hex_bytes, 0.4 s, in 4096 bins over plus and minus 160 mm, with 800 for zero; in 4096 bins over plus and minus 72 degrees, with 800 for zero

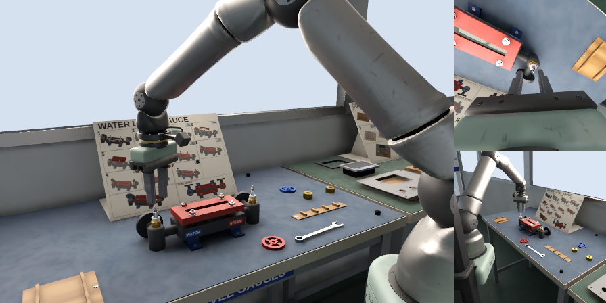R -165 281 715, 0 100 0, -48 0 -88, 31. Camera 1262, 0 24 97, 100 0 0

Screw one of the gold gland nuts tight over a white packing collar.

A1F3BC7438027FC7FEB17
